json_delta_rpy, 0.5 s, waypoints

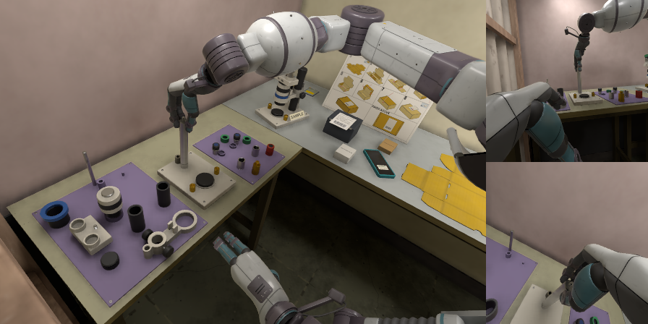R 769 -200 183, 1 2 -100, 94 -34 0, 14, tips 20 40 153, 35 75 155, 9 74 154. L 458 18 31, 32 -60 -74, -89 9 -46, 119, tips 21 14 152, 30 -130 154, 6 -130 154. Base. Camera 402 366 636, 22 -72 -65, -91 -39 13

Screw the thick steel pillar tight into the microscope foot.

{"right": {"position": {"x": 1.3, "y": 1.4, "z": -0.1}, "rotation": {"roll": -0.5, "pitch": 1.0, "yaw": -50.9}, "grip": 0.00, "thumb": {"thumb_x": 3.9, "thumb_y": 16.0, "thumb_z": -5.0}, "index": {"index_x": -1.6, "index_y": -7.5, "index_z": -2.3}, "middle": {"middle_x": -0.2, "middle_y": -4.4, "middle_z": -1.6}}, "left": {"position": {"x": 0.2, "y": 0.2, "z": -0.4}, "thumb": {"thumb_x": 0.0, "thumb_y": -0.1, "thumb_z": 0.0}, "index": {"index_x": 0.0, "index_y": 0.1, "index_z": 0.0}, "middle": {"middle_x": 0.0, "middle_y": 0.1, "middle_z": 0.0}}, "base": {"forward": 0.1, "left": -0.2, "turn_left": 0.0}}
